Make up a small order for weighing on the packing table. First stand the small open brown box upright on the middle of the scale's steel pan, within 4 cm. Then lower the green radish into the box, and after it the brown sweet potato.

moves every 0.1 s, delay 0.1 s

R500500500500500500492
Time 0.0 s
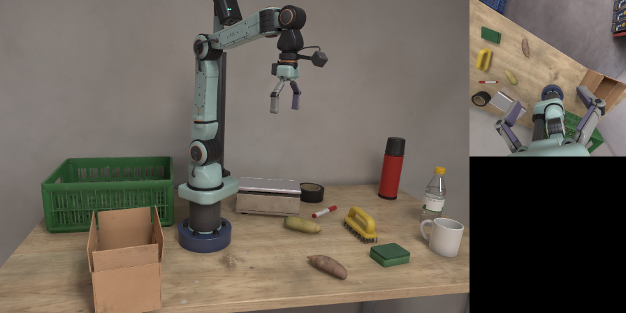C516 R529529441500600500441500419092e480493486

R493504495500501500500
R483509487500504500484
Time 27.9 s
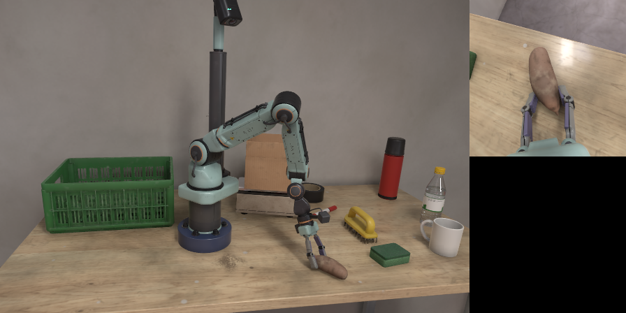C516 R562633454532588465427500432038e531529453

R500489500
R500477500
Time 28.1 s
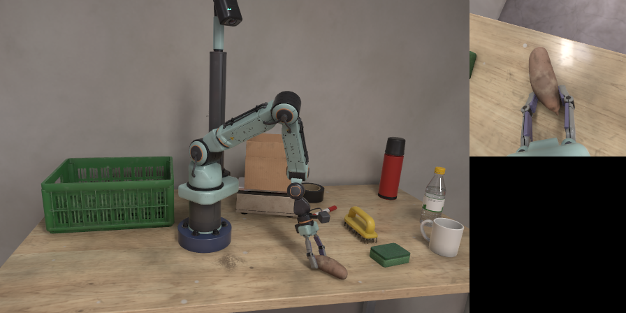C516 R562633454532588465427500432038e531529453

R500465500e478470507
R500458500
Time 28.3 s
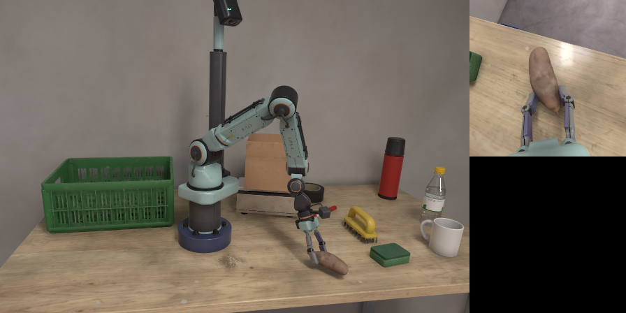C516 R562627454532588465427500432038e527522454

R500458499
R500465500
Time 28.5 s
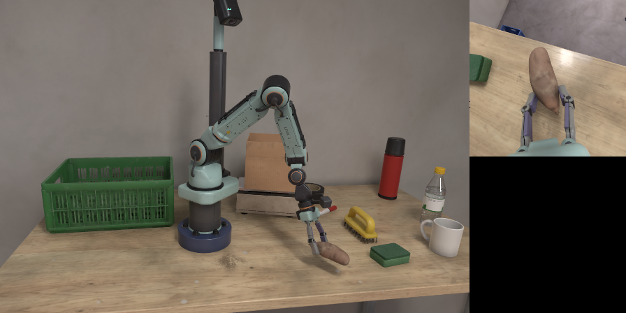C516 R562619454532588465427500432038e522516456

R500478500
hold
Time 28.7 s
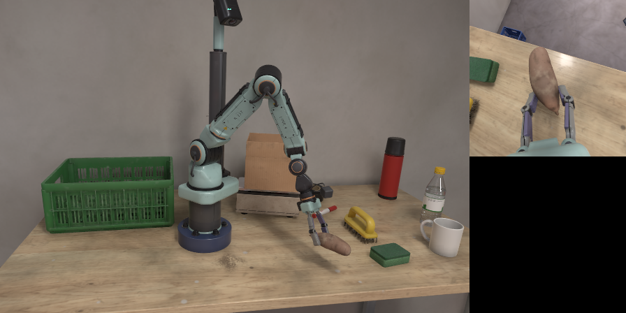C516 R562614454532588465427500432038e518512458

hold
hold
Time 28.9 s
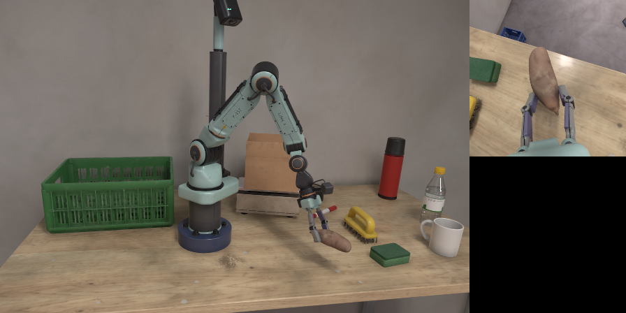C516 R562613454532588465427500432038e517511458

R500485501
R500469504501500500500
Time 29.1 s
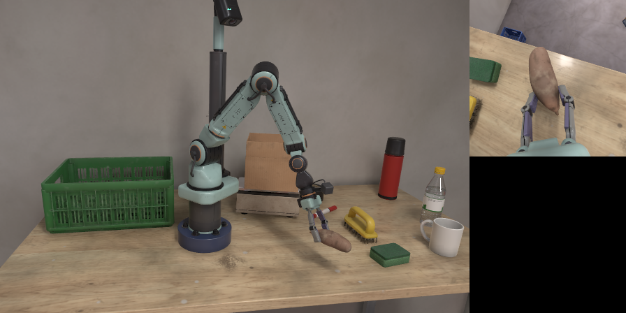C516 R562613454532588465427500432038e518511458

R500452514504500501500
R499445526509499503500
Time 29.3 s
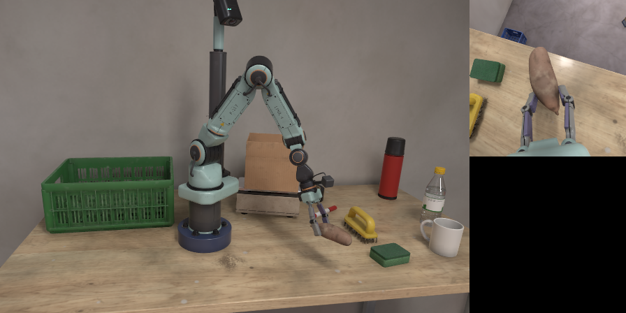C516 R562607455532588466427501432038e514508461

R498441539512499505500
R496442548515498506500
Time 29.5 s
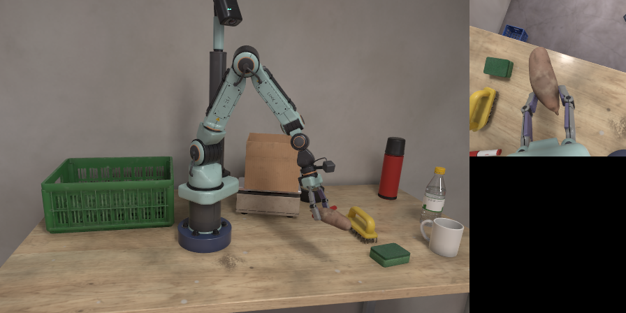C516 R561597460530591471427503432038e506502466

R495445554516498508500
R494449558517498509500
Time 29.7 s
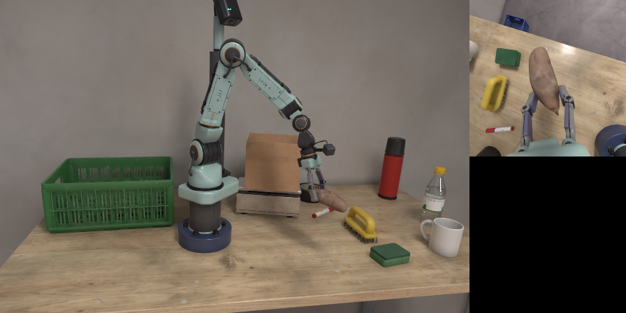C516 R560586468527594480427506431038e497497475

R492453561517498512500
R490456563517498513500
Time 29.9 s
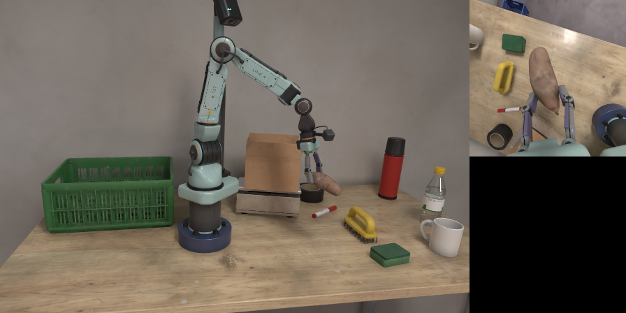C516 R559577479521597490428508431038e491494482

R487458563516498515500
R484459563515499517500
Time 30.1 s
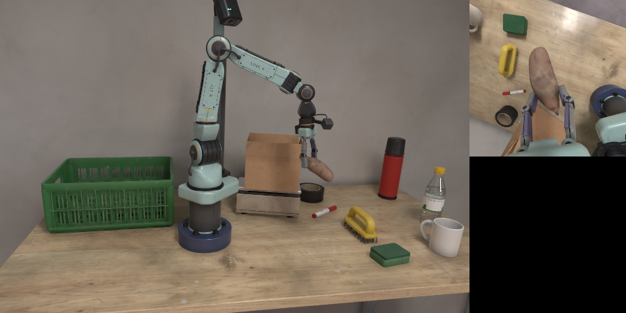C516 R556569490512599500428509431038e488494487

R481459562514499518500
R478459561513498520500
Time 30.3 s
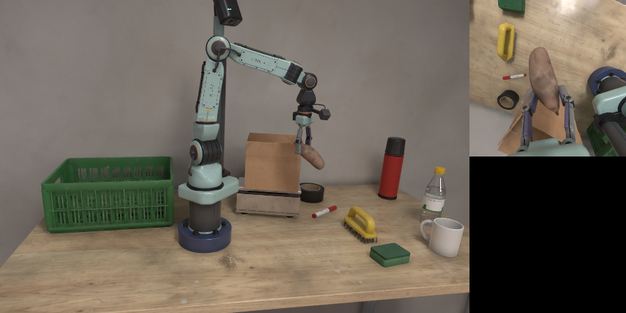C516 R553562501502600508428507431038e487494488

R474458558511498521500
R471458556509498522500
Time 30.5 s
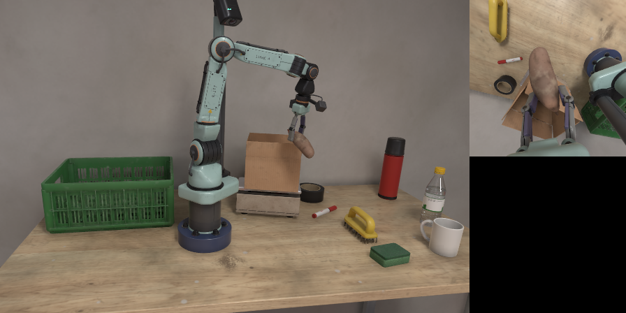C516 R548555512489598515428503431038e489494486

R467460554508498523500
R464465553506498524500
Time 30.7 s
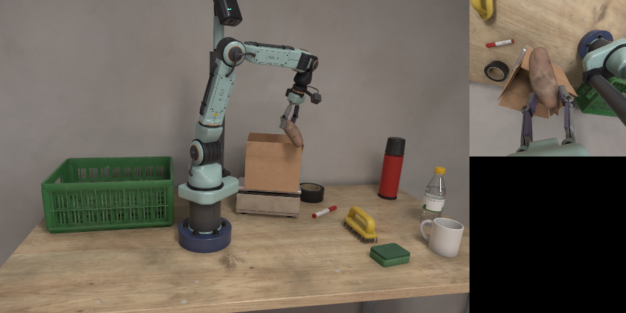C516 R543547522476595519429496430038e496496479

R460481551504498525500
R460502547502497525500
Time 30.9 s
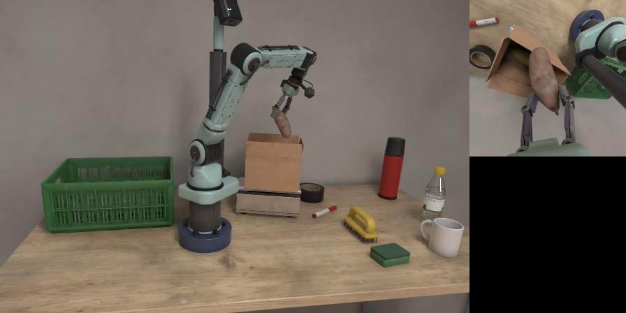C516 R534541533459589521432485428038e511503471

R470533534501498519500
R482557520501499512500
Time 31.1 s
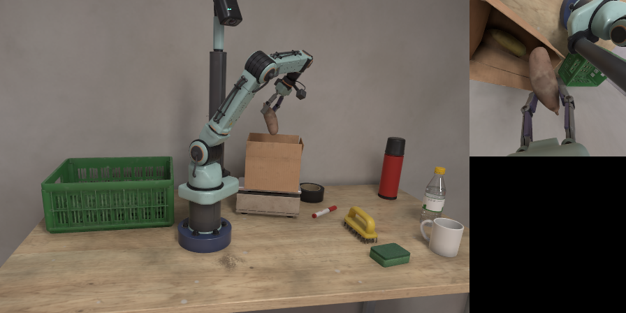C516 R528542538449584520436478427038e516505472

R493571509e507502510
R498573503e506500514
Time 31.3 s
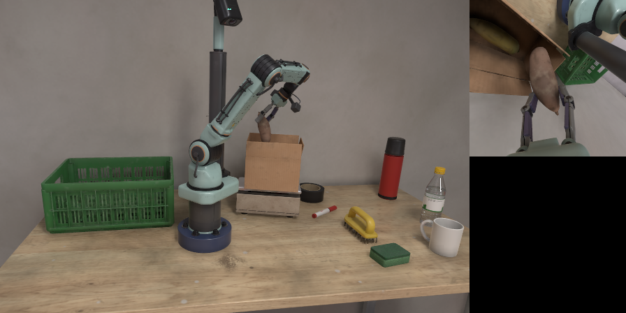C516 R525554541443580520438474426038e520507473

R500567500
R501558499
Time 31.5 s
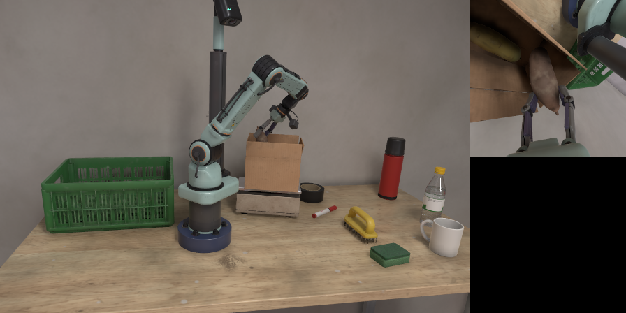C516 R525567542442579520438473426038e521507475

R501548499
R500539500
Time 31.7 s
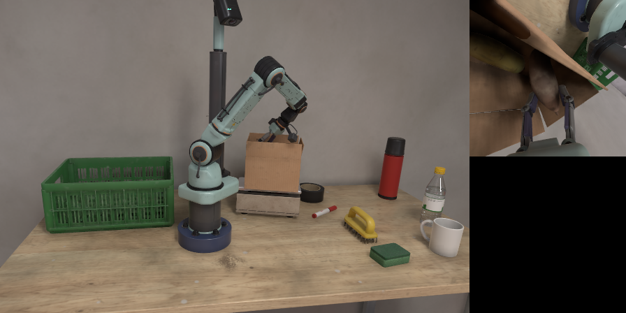C516 R525579542443579520438474426038e523509479

R500530500
R500522500
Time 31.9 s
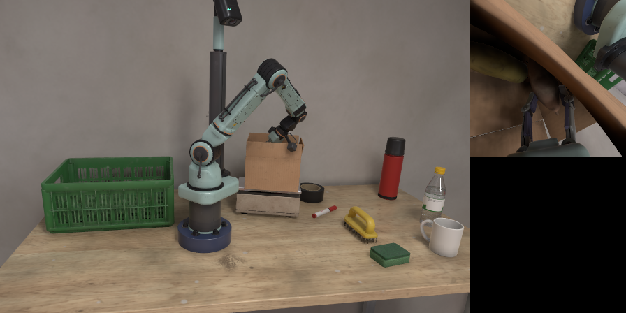C516 R525584542443579520438474427038e524509480

R500512500
hold
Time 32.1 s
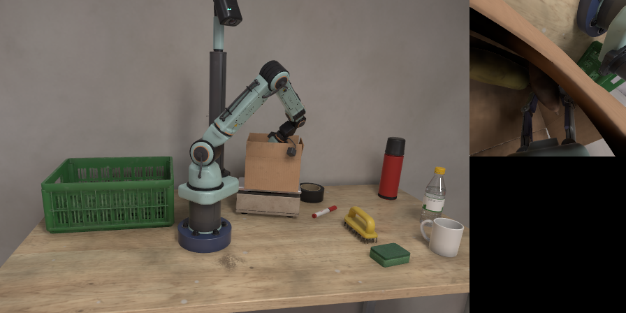C516 R525588542443580520437474427038e526511482

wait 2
R500501500
R500503500
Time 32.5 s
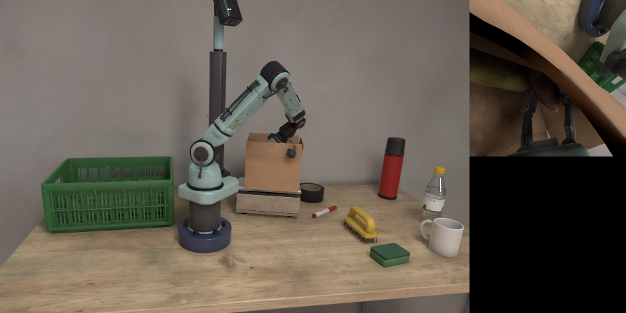C516 R525588542443580520437474427038e526511482

R500506500
R500507500
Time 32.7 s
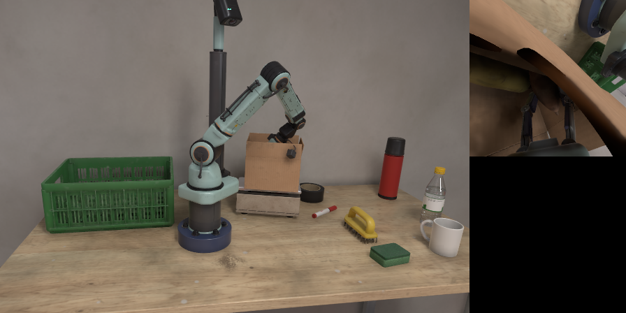C516 R525589542443580520438474426038e527511482

R500500500
hold
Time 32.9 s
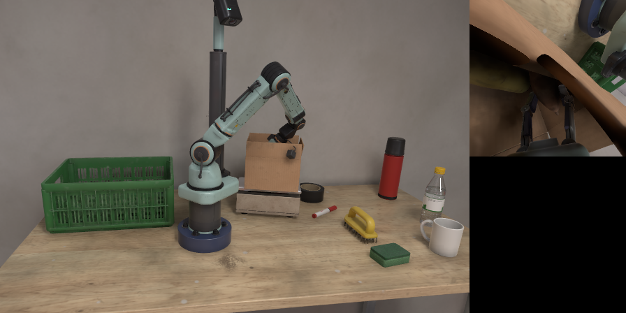C516 R525589542442579520438473427038e527511482

hold
hold
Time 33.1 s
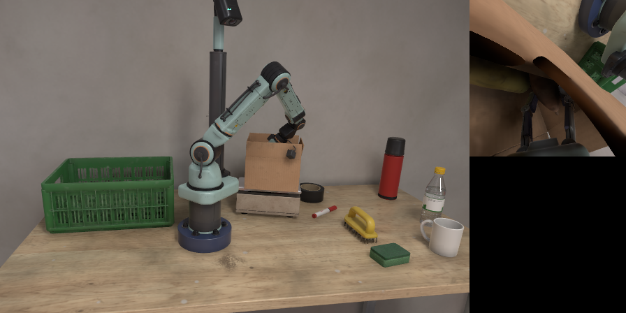C516 R525589542443580520437474427038e527511482

hold
hold
R501500500500500500515
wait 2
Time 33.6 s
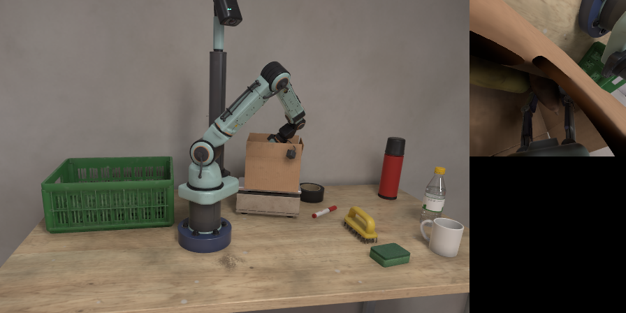C516 R525589542443580520437474427038e527511482

hold
hold
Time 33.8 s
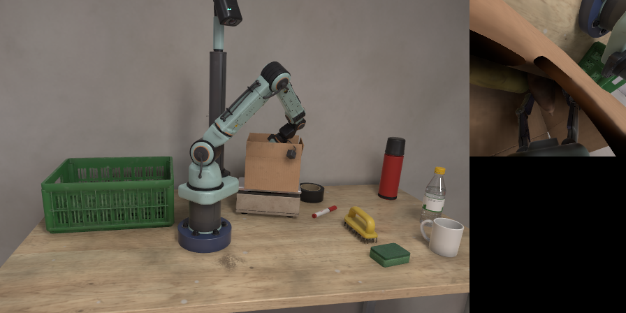C516 R525589542443580520437474427053e527511482

hold
hold
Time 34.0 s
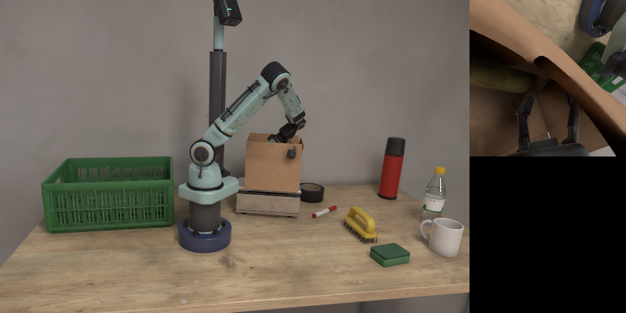C516 R525589542443580520437474427053e527511482

hold
R500487500
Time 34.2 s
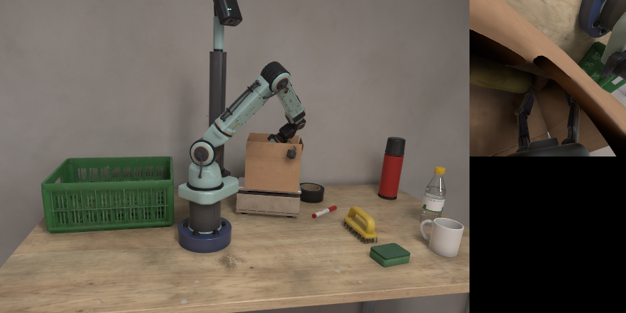C516 R525589542443580520437474427053e527511482

R500473500
R500457500
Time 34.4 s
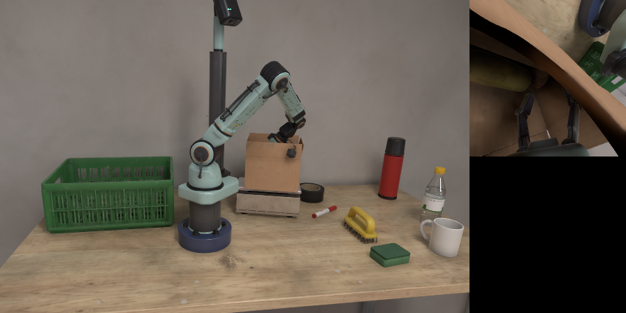C516 R525587542443580520437474427053e527511482

R499448500
R499441499
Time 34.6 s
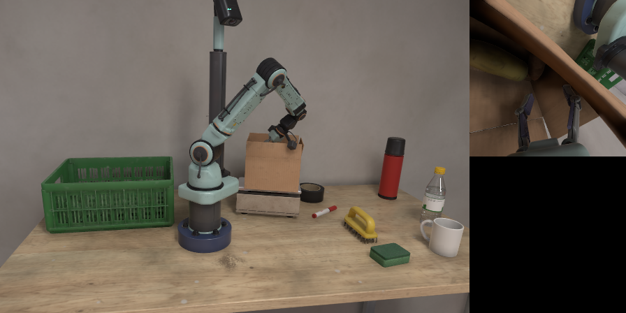C516 R525579542443580520437474427053e524509480

R498439498500500501539
R495442497
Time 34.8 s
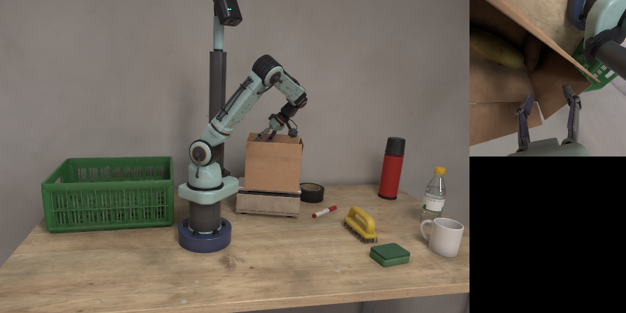C516 R525568542443580520437474427053e521507477

R492447496
R490455495
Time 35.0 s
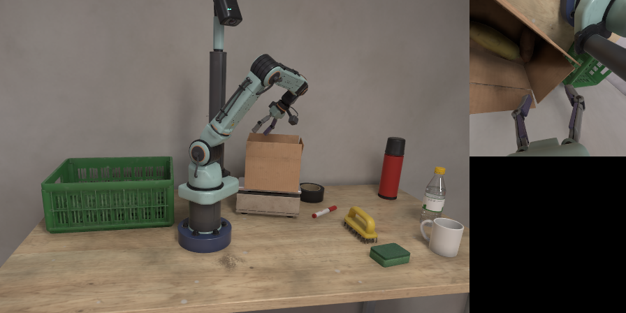C516 R524556541443580520437474427077e519507472

R489462494
R490470495
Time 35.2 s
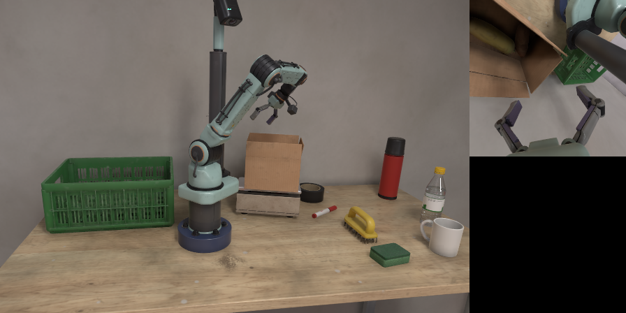C516 R522550540443580520437474427092e519507471

R491477495
R495486497
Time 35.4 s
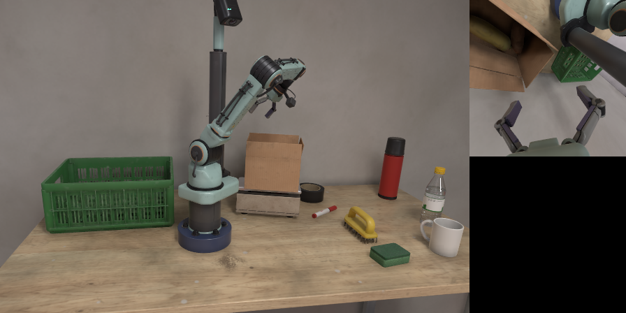C516 R521545539443580520437474427092e519508469

hold
hold
